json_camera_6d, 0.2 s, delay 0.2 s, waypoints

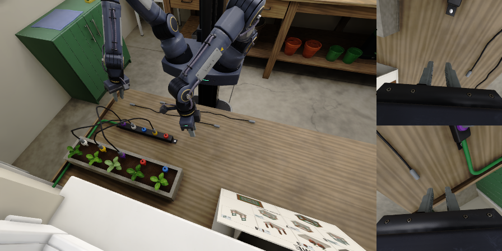R -367 -147 937, -22 58 78, -68 49 -55, 24. L 20 24 754, 20 63 75, 14 -78 61, 24. Base. Camera 776, -6 -54 -84
{"right": {"position": [-0.367, -0.147, 0.937], "rotation": [0.702, 0.651, -0.288, -0.677, 0.486, -0.553], "gripper": 0.024}, "left": {"position": [0.020, 0.024, 0.754], "rotation": [-0.970, 0.014, 0.243, 0.143, -0.777, 0.614], "gripper": 0.024}, "base": [0.000, 0.000, 0.000]}

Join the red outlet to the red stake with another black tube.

{"right": {"position": [-0.347, -0.156, 0.942], "rotation": [0.772, 0.635, 0.004, -0.520, 0.636, -0.570], "gripper": 0.024}, "left": {"position": [0.081, 0.007, 0.784], "rotation": [-0.874, 0.098, 0.476, 0.228, -0.783, 0.579], "gripper": 0.024}, "base": [0.000, 0.001, 0.000]}
